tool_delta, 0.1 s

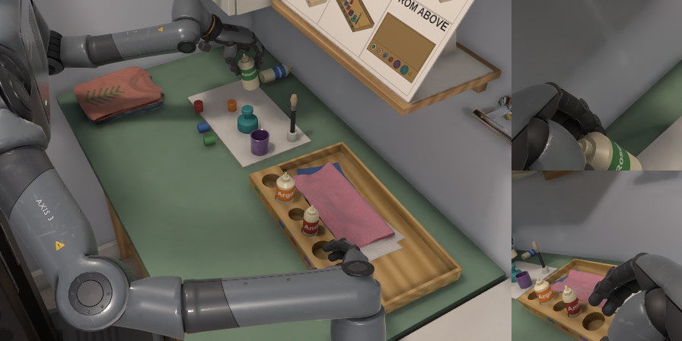R 103 813 619, -50 64 59, 71 -8 70, 50, tips 16 14 124, 27 80 124, 6 80 125, -16 80 121. L -29 849 1283, 18 98 8, -91 20 -35, 37, tips 17 -20 123, 26 -73 124, 6 -73 125, -14 -42 56. Camera 991, -1 69 72, 100 1 0

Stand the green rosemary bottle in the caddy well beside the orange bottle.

R500500500500500500501t500500500i500500500m500500500r500500500 L524516483507501502485t501485497i499506499m500508498r500500500
